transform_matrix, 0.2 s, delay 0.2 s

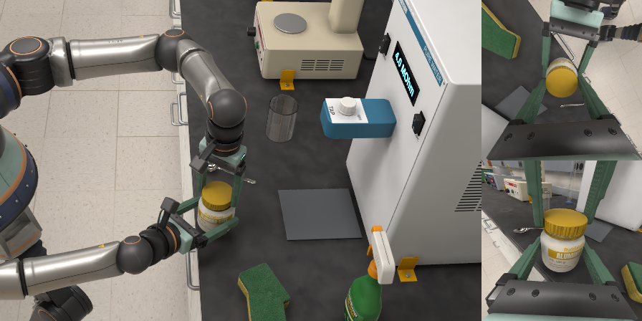R 481 330 57, 8 97 -25, 100 -8 0, 75. L 481 325 117, -1 -1 -100, -98 -21 1, 63. Camera 981 -353 1099, -39 57 -72, 77 63 9
right matrix: 0.018 0.997 0.075 0.481 0.246 -0.077 0.966 0.330 0.969 0.001 -0.246 0.057; gripper: 0.075
left matrix: 0.213 -0.977 -0.006 0.481 -0.977 -0.213 -0.007 0.325 0.006 0.007 -1.000 0.117; gripper: 0.063

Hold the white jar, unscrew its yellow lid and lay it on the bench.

right matrix: 0.016 0.997 0.081 0.482 0.243 -0.082 0.967 0.329 0.970 0.004 -0.244 0.057; gripper: 0.065
left matrix: 0.877 -0.481 -0.008 0.479 -0.481 -0.877 -0.004 0.325 -0.005 0.007 -1.000 0.117; gripper: 0.053
